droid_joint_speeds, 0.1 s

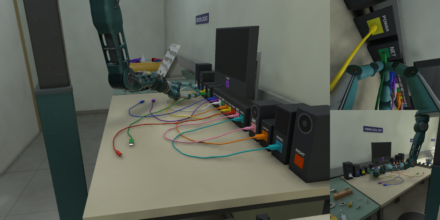R joints -41 5 80 -42 -42 110, 548 163 901, 90 -42 -14, -21 -68 71, 3, tips 0 -12 152, 7 4 153, -8 4 153. Torso joints 740. Base. Camera -78 -922 1210, 36 88 -30, 92 -38 -3

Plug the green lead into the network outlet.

[0.05, -0.01, -0.03, 0.01, 0.06, -0.02, 0.99, 0.000, 0.000, 0.000, 0.000, 0.000, 0.000, 0.000, 0.000, 0.000, 0.000, 0.000, 0.000, 0.00]
